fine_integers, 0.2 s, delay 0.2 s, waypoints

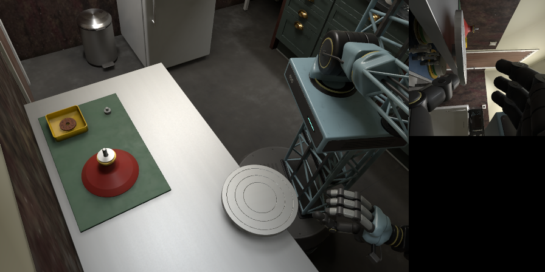R 174 390 63, 89 -45 9, -11 -1 99, 57, tips 0 -41 176, 30 38 178, 0 39 178, -30 38 178. Camera 649 718 892, -15 -59 -79, -99 14 8
17424,38962,6282,13458,7716,9374,5671,0,-4121,17636,3034,3798,17826,0,3880,17818,-3034,3800,17818

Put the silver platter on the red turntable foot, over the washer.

16914,39098,2884,12154,7907,9737,5643,0,-4080,17631,3034,3808,17824,0,3791,17822,-3034,3810,17816
